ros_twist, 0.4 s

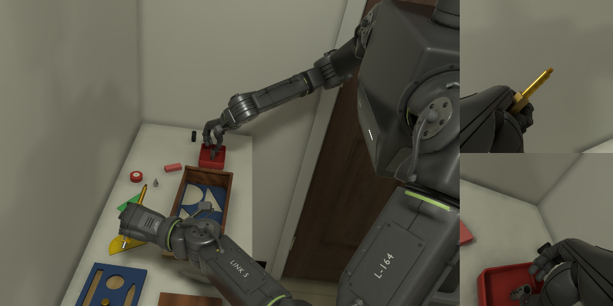R 427 -359 834, 0 0 -100, 71 -70 0, 25, tips 13 20 104, 20 58 105, 5 58 105, -9 34 55, -18 33 49. L 546 73 914, 53 -49 -69, -82 -10 -57, 17, tips -11 -5 100, 17 -35 53, 4 -35 55, -8 -32 46, -18 -31 47. Base. Camera 338 636 1516, 3 -82 -57, -99 -12 12

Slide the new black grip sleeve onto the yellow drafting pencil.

right_twist: {linear: {x: 0.117, y: -0.139, z: 0.026}, angular: {x: 0.01, y: 0.00, z: 0.40}}
right_gripper: {position: 0.025}
right_thumb: {thumb_x: 0.000, thumb_y: 0.000, thumb_z: 0.000}
right_index: {index_x: 0.000, index_y: 0.000, index_z: 0.000}
right_middle: {middle_x: 0.000, middle_y: 0.000, middle_z: 0.000}
right_ring: {ring_x: 0.000, ring_y: 0.000, ring_z: 0.000}
right_little: {little_x: 0.002, little_y: 0.000, little_z: 0.002}
left_twist: {linear: {x: 0.000, y: 0.000, z: 0.000}, angular: {x: 0.00, y: 0.00, z: 0.00}}
left_gripper: {position: 0.018}
left_thumb: {thumb_x: 0.000, thumb_y: 0.000, thumb_z: 0.000}
left_index: {index_x: 0.000, index_y: 0.000, index_z: 0.000}
left_middle: {middle_x: 0.000, middle_y: 0.000, middle_z: 0.000}
left_ring: {ring_x: 0.000, ring_y: 0.000, ring_z: 0.000}
left_little: {little_x: 0.000, little_y: 0.000, little_z: 0.000}
cmd_vel: {linear: {x: 0.000, y: 0.000}, angular: {z: 0.000}}
